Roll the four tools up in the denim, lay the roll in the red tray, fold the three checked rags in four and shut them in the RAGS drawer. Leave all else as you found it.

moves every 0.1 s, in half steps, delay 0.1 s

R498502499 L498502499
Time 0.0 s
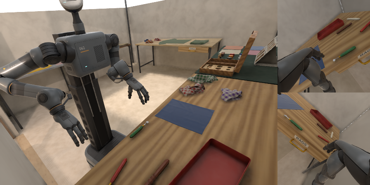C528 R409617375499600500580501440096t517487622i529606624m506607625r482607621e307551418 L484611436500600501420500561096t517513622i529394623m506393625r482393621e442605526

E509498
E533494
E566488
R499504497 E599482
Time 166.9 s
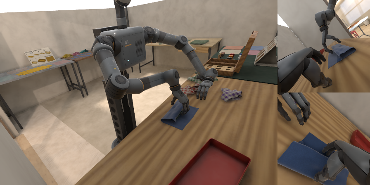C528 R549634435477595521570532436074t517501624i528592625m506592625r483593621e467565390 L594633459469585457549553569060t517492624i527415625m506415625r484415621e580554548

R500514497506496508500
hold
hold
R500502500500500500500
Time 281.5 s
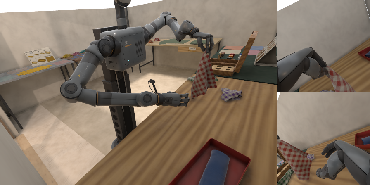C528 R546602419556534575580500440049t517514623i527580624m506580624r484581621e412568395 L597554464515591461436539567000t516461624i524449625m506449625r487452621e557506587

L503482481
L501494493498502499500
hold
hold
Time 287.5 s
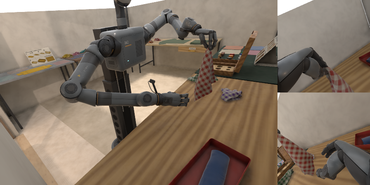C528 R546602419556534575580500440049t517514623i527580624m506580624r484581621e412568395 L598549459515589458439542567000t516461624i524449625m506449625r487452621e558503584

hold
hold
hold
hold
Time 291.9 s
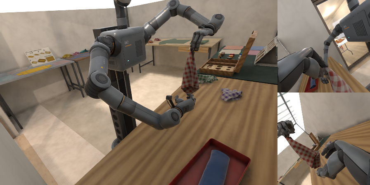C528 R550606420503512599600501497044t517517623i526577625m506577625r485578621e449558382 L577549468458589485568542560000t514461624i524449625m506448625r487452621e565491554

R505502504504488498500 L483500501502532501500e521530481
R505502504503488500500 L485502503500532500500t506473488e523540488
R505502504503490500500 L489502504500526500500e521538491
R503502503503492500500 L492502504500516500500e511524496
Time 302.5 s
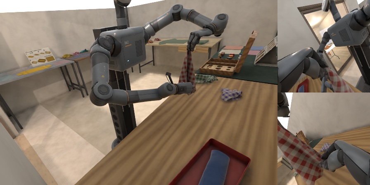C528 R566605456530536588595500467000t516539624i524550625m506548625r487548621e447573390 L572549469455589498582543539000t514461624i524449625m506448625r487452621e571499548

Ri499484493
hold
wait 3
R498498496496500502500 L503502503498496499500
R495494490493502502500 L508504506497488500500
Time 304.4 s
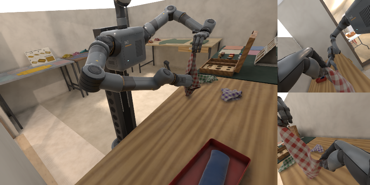C528 R562594444530562572593497463000t516540624i524550625m506548625r487548621e446548379 L582554473468588464550548573000t514461624i524449625m506448625r487452621e563498572

R496480486486504504500 L510514506494472498500
R495480488486502504500 L510514506495472496500
R494478485486502504500 L509512505495472496500
R496478486486502504500 L509514505495472496500
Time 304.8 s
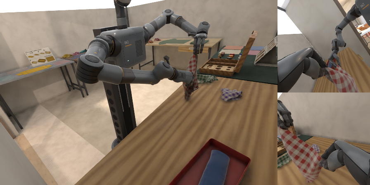C528 R561590440530571564592496461000t516540624i524550625m506548625r487548621e447538377 L585556474479587455534550580000t515461624i524449625m506448625r487452621e559504583

R498480487486504504500 L507514504495472496500
R499478489486504504500 L509514502495474496500
R499478489485502506500 L507516501495474496500
R498478490485502506500e509450502 L506516500497472497500
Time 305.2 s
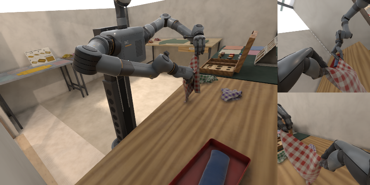C528 R561585437529578556591495459000t516540624i524551625m506548625r487548621e448529377 L587559475491586449519552583000t515461624i524449625m506448625r487452621e555511591

R498476490486504504500 L504516498495470496500
R499474492486504504500 L504516498497468495500
R500472494485502506500 L504516498497466495500
R500470494485502506500 L503516497495464493500
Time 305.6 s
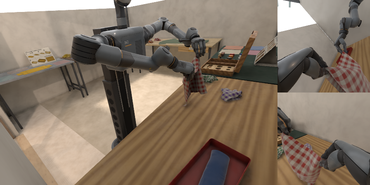C528 R561579435528584547591494458000t517540624i524551625m506548625r487548621e449520377 L589562474505584446501554584000t515461624i524449625m506448625r487452621e551517597

R500470494486504504500 L503518497495464493500
R501472496486504504500 L503518497498466493500
R502474494486502504500 L504516495500468494500
R502478494485502506500 L505516494498472496500
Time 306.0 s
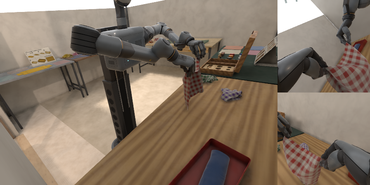C528 R561572433526589537590492457000t517541623i524551625m506548625r487548621e451513379 L590566474523582448482556581000t515460624i524449625m506449625r487452621e547526601

R502484491486504507500 L506516492498478496500
R503490490488504505500 L508516491500486497500
R505498481488504505500e511478509 L510516485503494500500
R509502474489504507500 L515516476509500502500
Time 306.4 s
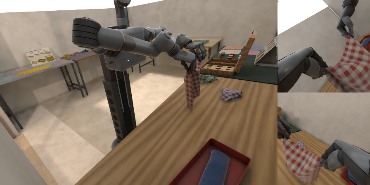C528 R561569431523594527589491455000t517541623i524551625m506548625r487548621e453508380 L592569472532581452472557577000t515460624i524449625m506449625r487452621e548535601

R512506473492504506500 L516512472512504505500
R512508473493502505500 L515508470513506506500e541448467
R512510473496502505500 L513506472515506504500e538458461
R512508473496502505500 L512504473515504504500
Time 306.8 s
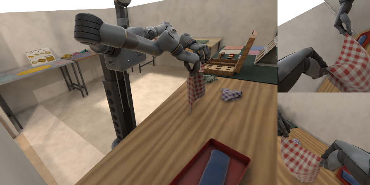C528 R563570424519596521588492454000t517541623i524551625m506548625r487548621e455505381 L595571467528586458472549583000t515460624i524449625m506449625r487452621e557527594

R513508472493502505500 L516504472515504504500
R514508468493504505500 L518504466517504504500
R517510465495504506500 L518506460520506504500e544526454
R518512460495502506500 L517508455522508505500
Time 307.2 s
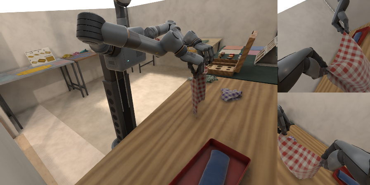C528 R566572418516597517588494452000t517541623i524551625m506548625r487548621e457504382 L599572461524592469473537589000t515460624i524449625m506449625r487452621e565524586

R520510454494504508500 L520508451524508509500
R521508450494504508500 L524506450524508512500
R521508450494504508500 L524508450524510512500
R521508450494504508500e522492508 L525508448522510514500
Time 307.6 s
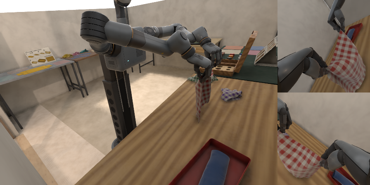C528 R570574408511599513587497450000t517541623i524551625m506548625r487548621e460504382 L604574451515597484477520595000t515460624i524449625m506448625r487452621e575530573

R521508450494504508500 L527506449520508517500
R520506454494504508500 L523504457517506517500
R514506465495504506500 L518504466514504514500
R508502478 L511502478509502508500
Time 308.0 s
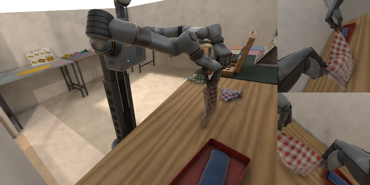C528 R575575397505600508585500448000t517541623i524551625m506548625r487548621e465503384 L608575441502600498481503598000t515460623i524449625m506448625r487452621e582533555

hold
hold
hold
hold
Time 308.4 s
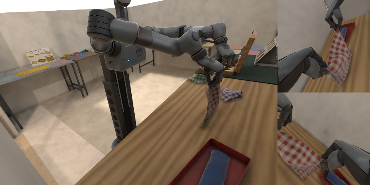C528 R575575395505600507585500447000t517541623i524551625m506548625r487548621e466503384 L609575439500600500482500598000t515460623i524449625m506448625r487452621e584534550

hold
hold
hold
hold
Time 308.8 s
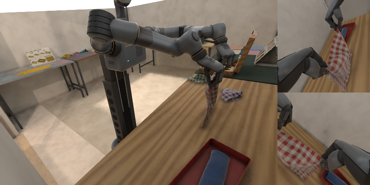C528 R575575395505600507585500447000t517541623i524551625m506548625r487548621e466503384 L609575439500600500482500598000t515460623i524449625m506448625r487452621e584534550

hold
hold
hold
hold
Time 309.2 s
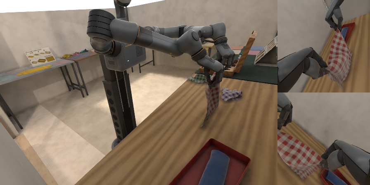C528 R575575395505600507585500447000t517541623i524551625m506548625r487548621e466503384 L609575439500600500482500598000t515460623i524449625m506448625r487452621e584534550

hold
hold
hold
hold
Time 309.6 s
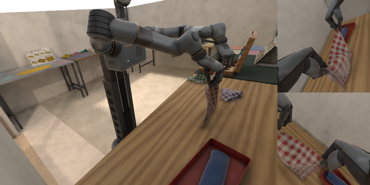C528 R575575395505600507585500447000t517541623i524551625m506548625r487548621e466503384 L609575439500600500482500598000t515460623i524449625m506448625r487452621e584534550

hold
hold
hold
hold
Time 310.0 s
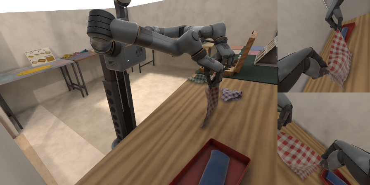C528 R575575395505600507585500447000t517541623i524551625m506548625r487548621e466503384 L609575439500600500482500598000t515460623i524449625m506448625r487452621e584534550

hold
hold
hold
hold
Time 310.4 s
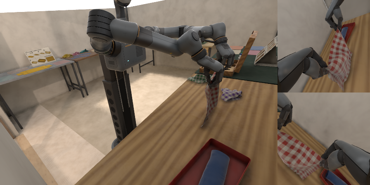C528 R575575395505600507585500447000t517541623i524551625m506548625r487548621e466503384 L609575439500600500482500598000t515460623i524449625m506448625r487452621e584534550

hold
hold
hold
hold
hold
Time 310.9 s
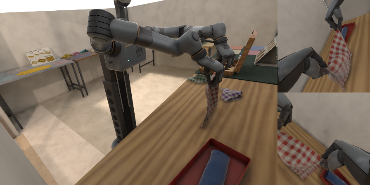C528 R575575395505600507585500447000t517541623i524551625m506548625r487548621e466503384 L609575439500600500482500598000t515460623i524449625m506448625r487452621e584534550

hold
hold
hold
hold
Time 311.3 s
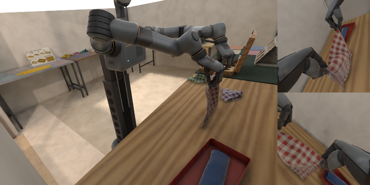C528 R575575395505600507585500447000t517541623i524551625m506548625r487548621e466503384 L609575439500600500482500598000t515460623i524449625m506448625r487452621e584534550

hold
R500494500500502500500 L502494504500502500500
R500484503 L504484508
R502472504499502502500 L507472514500502500500
R500466506499504502500 L510464519500504500500
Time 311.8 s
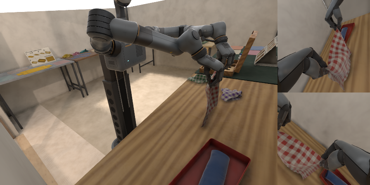C528 R575574395505600507585500447000t517541623i524551625m506548625r487548621e466503384 L610574440500600500483500598000t515460623i524449625m506448625r487452621e584533550

R502462507499504502500 L512460520499504502500
R503462505499504502500e502478510 L510462519499504502500
R502470504e501480508 L508470515
R500480503 L505478510502502501500
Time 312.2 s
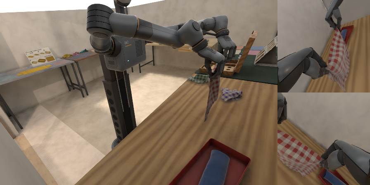C528 R576565397504600506583500444000t517541623i524551625m506548625r487548621e466499386 L612565444500600499485501599000t515460623i524449625m506448625r487452621e583530553

R500490500 L502488504
hold
R500502500
L502504501
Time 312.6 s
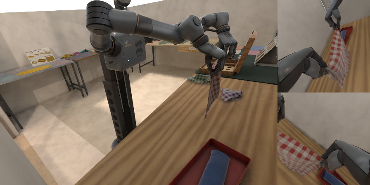C528 R576562397504600506583500444000t517541623i524551625m506548625r487548621e466497386 L613562445499600500486500599000t515460623i524449625m506448625r487452621e583528553

hold
hold
hold
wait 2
Re501510496
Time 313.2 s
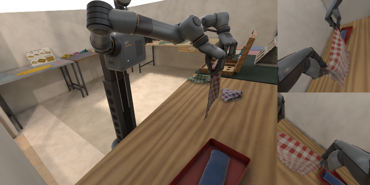C528 R576562397504600506583500444000t517541623i524551625m506548625r487548621e466497386 L613562446499600500486500599000t515460623i524449625m506448625r487452621e583528553

Re497536485
Re495556478
Re500564479
Re504566483
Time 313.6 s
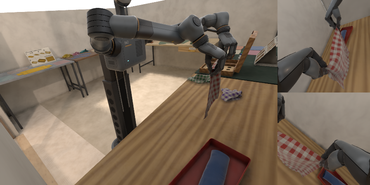C528 R576562397504600506583500444000t517541623i524551625m506548625r487548621e465504384 L613562446499600500486500599000t515460623i524449625m506448625r487452621e583529553

R500502500e504570485
R500500500498502499500e506570490
Re508572494
R500502500500500500500e511574496
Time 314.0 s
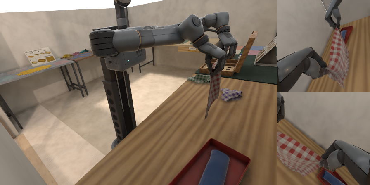C528 R576562397504600506583500444000t517541623i524551625m506548625r487548621e466519380 L613562446499600500486500599000t515460623i524449625m506448625r487452621e583529553

Re513576503
Re516576509
R500502500e517580514
Re520576520 L500500500
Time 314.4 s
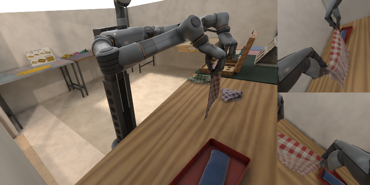C528 R576562397504600506583500444000t517541623i524551625m506548625r487548621e469535381 L613562446499600500486500599000t515460623i524449625m506448625r487452621e583529553

R497502500e522570524 L497502500
R490502505e508546515 L490502505
R480504512e492516501 L481502513
R468502520e475496489 L469502521498498499500
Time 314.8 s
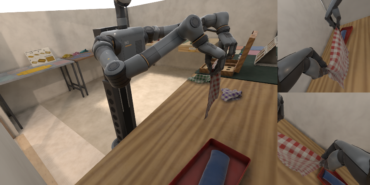C528 R575562397504600506583501444000t517541623i524551625m506548625r487548621e472549385 L612562446499600500486500599000t515460623i524449625m506448625r487452621e583528554

R461502525e471496488 L461502525
R457504526e471504491 L457502526500496500500
R458506525e474506494 L460504526
R462506523 L462506526502498501500
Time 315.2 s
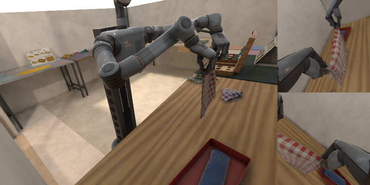C528 R568562402504600506583500444000t517541623i524551625m506548625r487548621e466550383 L604562451500600499484501599000t515460623i524449625m506448625r487452621e581527561

R462506523 L464508524500496500500
R462506523 L464506524500496500500
R462506523 L462504523
R464508524 L462504523502498501500
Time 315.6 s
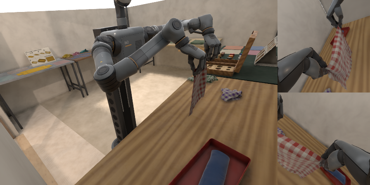C528 R560563406504600506583500444000t517541623i524551625m506548625r487548621e461551382 L597563455500600500482500598000t515460623i524449625m506448625r487452621e577524568

R464508524 L461508525502496501500
R461508525 L462510526500496500500
R460508526 L461508527500496500500
R462508526 L462508526500496500500
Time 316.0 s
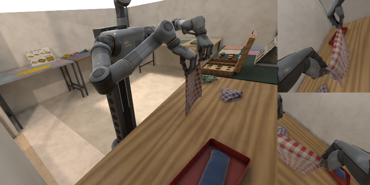C528 R551564412504600506583500444000t517541623i524551625m506548625r487548621e456553381 L588564461500600500479500598000t515460623i524449625m506448625r487452621e573521575

R465510523 L465510523500496500500
R470512520 L470512520502496501500
R477512515 L476512513502496501500
R485514508 L485514508e494504510
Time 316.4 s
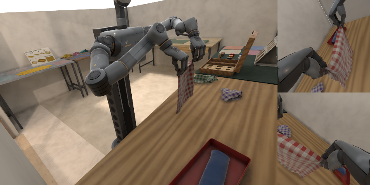C528 R544566417504600506583500444000t517541623i524551625m506548625r487548621e451555381 L581566466500600500476500597000t515460623i524449625m506448625r487452621e569517580

R493516505 L493516505499496502500e500530506
R497520503498500499500 L499520502497496500500e503544505
R502522501e492516506 L502522501e500552506
R501524498498500499500 L501524498496498499500e503556503
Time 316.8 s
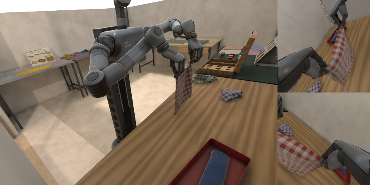C528 R541569419504600505583500444000t517541623i524551625m506548625r487548621e449556382 L578569468500600499474500597000t515460623i524449625m506448625r487452621e568521582

R503528497497500497500 L504528498496494499500e502558504
R504530495497500495500 L505528497496494499500
R508528494497502495500 L508528496496494499500
R512530489498502496500 L513530490494494498500
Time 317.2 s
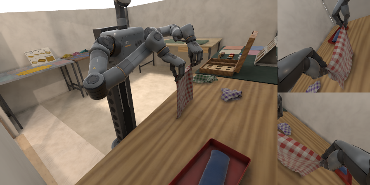C528 R542574418507600504583497444000t517541623i524551625m506548625r487548621e447560383 L579574467500600496471504596000t515460623i524449625m506448625r487452621e568532583

R520530486497500495500 L519532484494494498500
R528532479495500496500 L527532478494492498500
R532534477495502496500 L531532476494492498500
R535534474494502495500 L535534474495492496500
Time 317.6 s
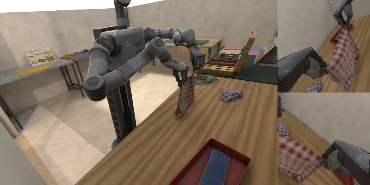C528 R546581415510600501582493444000t517541623i524551625m506548625r487548621e446562384 L583581464502600492466508594000t515460623i524449625m506448625r487452621e569539581

R533534476494502495500 L535534474495490496500
R532534475497502495500 L532534475494490498500
R531534476497502495500 L531534476494492498500
R529534478495502496500 L528534479494492498500
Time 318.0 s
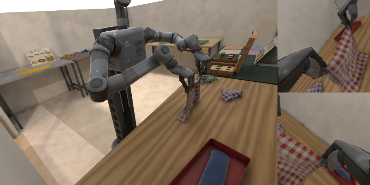C528 R554588409513599497581488443000t517541623i524551625m506548625r487548621e448564385 L591587458505599489460512591000t515460624i524449625m506448625r487452621e571548576

R528532479495500496500 L527532481494492498500
R527532481497500495500 L527534481495492496500
R525534482497502495500e507506504 L525534479495492496500
R525534479 L525534479495494496500
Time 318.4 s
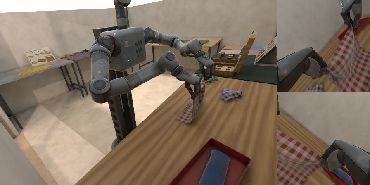C528 R560595405516599494581484443000t517541623i524551625m506548625r487548621e450567386 L597594454507599486455516588000t515460624i524449625m506448625r487452621e571556572

R525532479497502497500 L525534479496494499500
R527534481495502496500 L525534479496492499500
R527534481497502495500 L527532481495492496500
R525534479498502496500 L527532481495492496500
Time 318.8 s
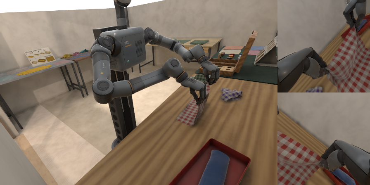C528 R566602400518598492579481442000t517541623i524551625m506548625r487548621e452568388 L603602449509598483451519585000t515460624i524448625m506448625r487452621e570563567

R524534481497502497500 L525534479497492497500
R527534481497502497500 L525534479497494497500
R525532482497502497500 L525534479497494497500
R520526486497502497500 L521528484497494497500
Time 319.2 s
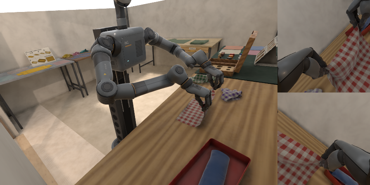C528 R572609396520598490578478441000t517541623i524551625m506548625r487548621e455571390 L609608445512598481447522582000t515460624i524448625m506448625r487452621e569569561

R515520489 L513520490
R508512494500500497500 L505510497498498499500
R501504498 L501504498
hold
